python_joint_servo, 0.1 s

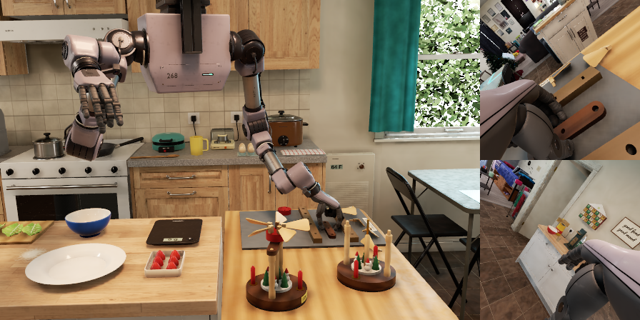R joints 26 24 125 29 -95 8, 549 -320 1351, 25 4 -97, 95 16 26, 96, tips 15 -12 123, 26 105 124, 5 106 125, -16 106 122, -40 102 103. L joints -28 13 89 -30 -56 93, 236 450 887, 0 0 -100, -34 -94 0, 31, tips 15 -24 125, 23 -70 126, 5 -70 125, -11 -40 66, -27 -38 59. Torso joints 787. Base. Camera 1594 -406 1485, -91 35 -21, 36 93 -2
right.servo_j([0.459, 0.417, 2.183, 0.510, -1.667, 0.145])
right.gripper.move(0.096)
right.move_thumb(0.015, -0.012, 0.123)
right.move_index(0.026, 0.105, 0.124)
right.move_middle(0.005, 0.106, 0.125)
right.move_ring(-0.016, 0.106, 0.122)
right.move_little(-0.040, 0.102, 0.103)
left.servo_j([-0.489, 0.235, 1.558, -0.516, -0.971, 1.630])
left.gripper.move(0.031)
left.move_thumb(0.015, -0.024, 0.125)
left.move_index(0.023, -0.070, 0.126)
left.move_middle(0.005, -0.070, 0.125)
left.move_ring(-0.011, -0.040, 0.066)
left.move_little(-0.027, -0.038, 0.059)
torso.move(0.787)
base.move(0.000, 0.000, 0.000)

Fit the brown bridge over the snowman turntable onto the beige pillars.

left.servo_j([-0.485, 0.231, 1.542, -0.523, -0.960, 1.637])
left.gripper.move(0.021)
left.move_thumb(0.015, -0.030, 0.125)
left.move_index(0.022, -0.064, 0.126)
left.move_middle(0.005, -0.065, 0.125)
